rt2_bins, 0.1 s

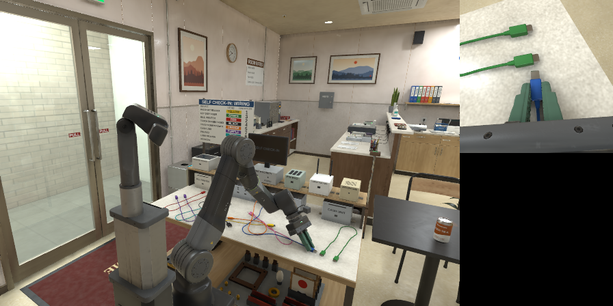R 440 -330 16, -19 -61 -77, -96 29 0, 14. Base. Camera -555 -516 656, 83 50 -24, 51 -86 2

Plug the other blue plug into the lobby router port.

0 128 128 141 128 128 128 255 128 128 128
